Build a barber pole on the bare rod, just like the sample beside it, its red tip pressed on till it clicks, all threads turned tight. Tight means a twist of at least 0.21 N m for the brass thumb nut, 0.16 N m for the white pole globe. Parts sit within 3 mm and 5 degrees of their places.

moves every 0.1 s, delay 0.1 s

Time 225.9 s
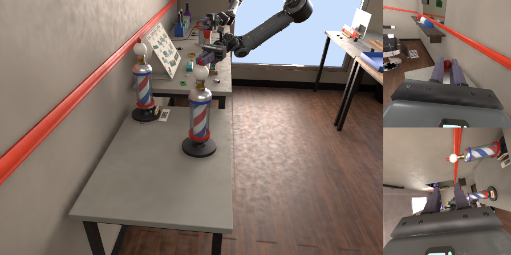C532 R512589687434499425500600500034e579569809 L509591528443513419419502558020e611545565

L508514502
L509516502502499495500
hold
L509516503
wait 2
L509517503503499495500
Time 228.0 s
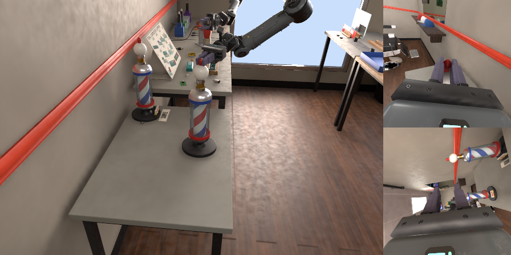C532 R512589687434500425500600500034e579569809 L509591528443514419418503558020e611545565

hold
hold
L500499500500500501520
L500500500
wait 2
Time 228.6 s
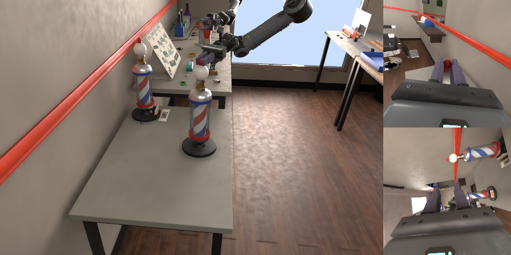C532 R512589687434500425500600500034e579569809 L509591528443514419418502558035e611545565

hold
hold
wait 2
L503499503
L506497507
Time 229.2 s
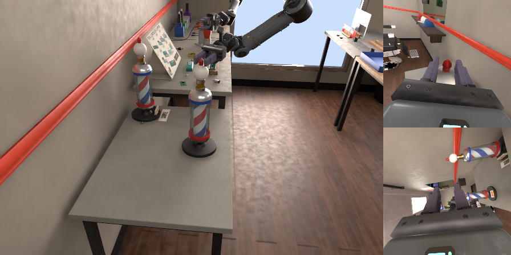C532 R512589687434500425500600500034e579569809 L509591528443514419418502558040e611545565

L509495513e510503505
L513493518e518510512
L518494524e525517520
L520495528e530521528
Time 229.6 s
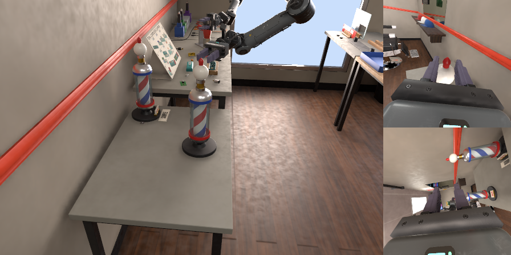C532 R512589687434500425500600500034e579569809 L514588535443514419418502558040e618549570

L522496531e532523534
L522498531e531521537
L520500527e527517535
L516500523e522512531
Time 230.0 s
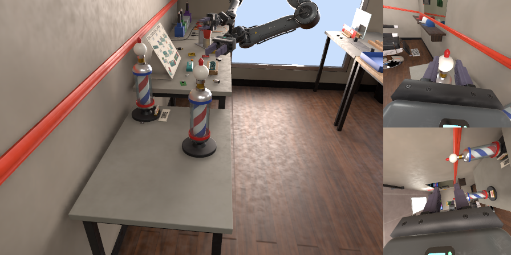C532 R512589687434500425500600500034e579569809 L524587548443514419418502558040e631558586

L512500517e516508524
L508501511e511505517
L504500506e507504513
Le505504510
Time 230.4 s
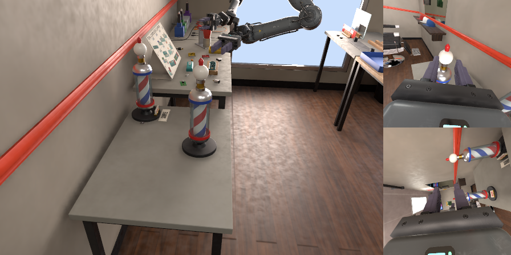C532 R512589687434500425500600500034e579569809 L528587555443514419418502558040e637560594

L500501501
hold
hold
hold
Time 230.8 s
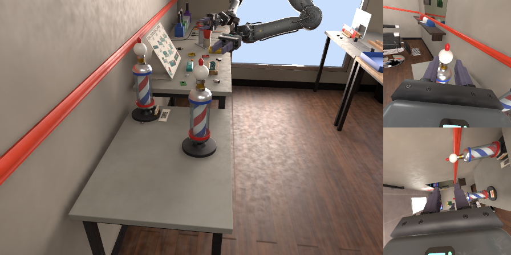C532 R512589687434500425500600500034e579569809 L529587556443514419418502558040e638561596

hold
hold
hold
hold
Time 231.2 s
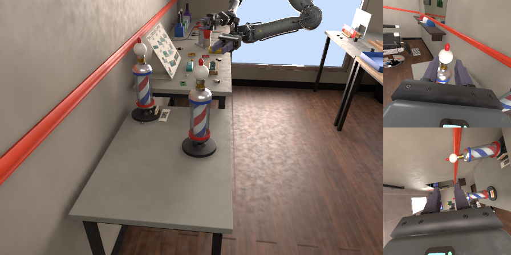C532 R512589687434500425500600500034e579569809 L529587556443514419418502558040e638561596

hold
hold
hold
hold
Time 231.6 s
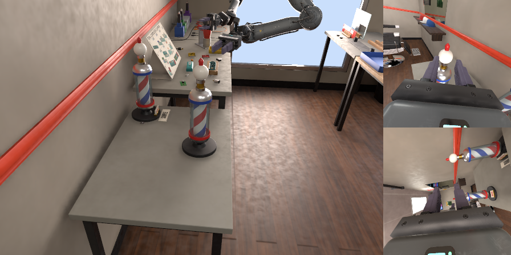C532 R512589687434500425500600500034e579569809 L529587556443514419418502558040e638561596

done
